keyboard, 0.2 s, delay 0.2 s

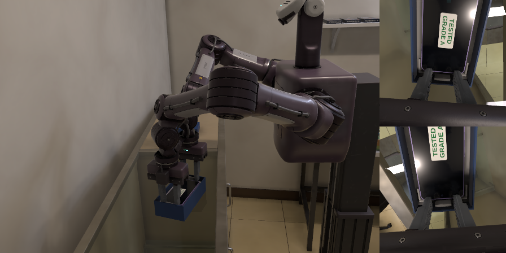R -25 551 1013, 1 100 1, -93 0 38, 34. L -85 550 870, 0 100 0, 92 0 -39, 34. Base. Camera 605, -2 35 94, 100 5 0

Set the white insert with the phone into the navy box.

R> w2 L> z6
